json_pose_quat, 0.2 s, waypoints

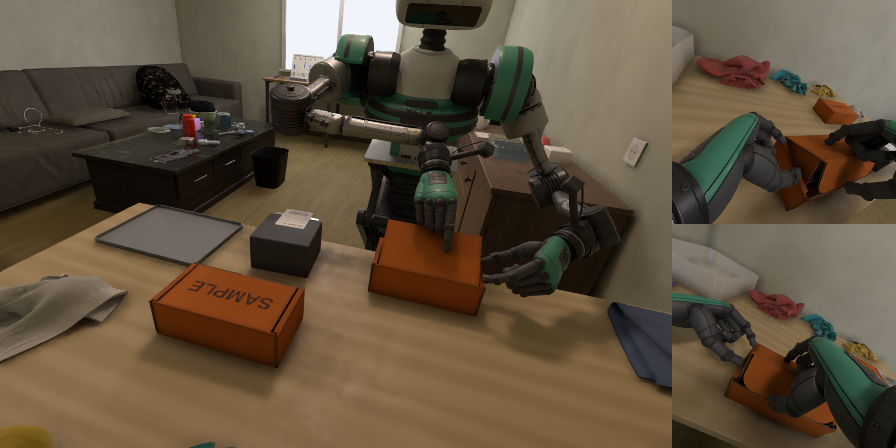R 485 101 96, 26 21 -94, 96 -1 27, 35, tips 15 15 125, 15 86 126, 6 45 69, -9 41 62, -21 40 56. L 526 183 74, -1 -87 -50, -100 4 -5, 27, tips 19 -18 125, 15 -76 125, 6 -44 74, -10 -40 66, -21 -39 59. Base. Camera 1093 17 412, -86 -19 -46, -26 96 8
{"right": {"position": [0.485, 0.101, 0.096], "rotation": [0.021, 0.689, 0.704, 0.170], "gripper": 0.035, "thumb": [0.015, 0.015, 0.125], "index": [0.015, 0.086, 0.126], "middle": [0.006, 0.045, 0.069], "ring": [-0.009, 0.041, 0.062], "little": [-0.021, 0.040, 0.056]}, "left": {"position": [0.526, 0.183, 0.074], "rotation": [0.348, 0.589, -0.633, 0.361], "gripper": 0.027, "thumb": [0.019, -0.018, 0.125], "index": [0.015, -0.076, 0.125], "middle": [0.006, -0.044, 0.074], "ring": [-0.010, -0.040, 0.066], "little": [-0.021, -0.039, 0.059]}, "base": [0.000, 0.000, 0.000]}

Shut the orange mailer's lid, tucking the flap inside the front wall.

{"right": {"position": [0.477, 0.100, 0.080], "rotation": [0.011, 0.692, 0.706, 0.153], "gripper": 0.020, "thumb": [0.015, 0.016, 0.125], "index": [0.015, 0.067, 0.124], "middle": [0.006, 0.044, 0.069], "ring": [-0.010, 0.041, 0.062]}, "left": {"position": [0.525, 0.179, 0.056], "rotation": [0.342, 0.592, -0.638, 0.354], "gripper": 0.034, "thumb": [-0.010, -0.012, 0.121], "index": [0.014, -0.079, 0.126]}}
